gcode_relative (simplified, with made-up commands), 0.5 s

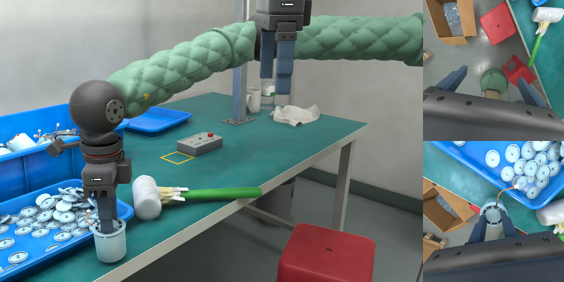R 958 138 833, 0 0 -100, 0 -100 0, 32. L 681 171 1094, 0 0 -100, 0 -100 0, 110. Camera 811 760 1206, -6 -94 -34, -100 6 1

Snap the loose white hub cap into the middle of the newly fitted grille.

T1 G91 G1 X0.3 Y1.4 Z-9.9 A0.1 B-0.1 C0.0 S45.7
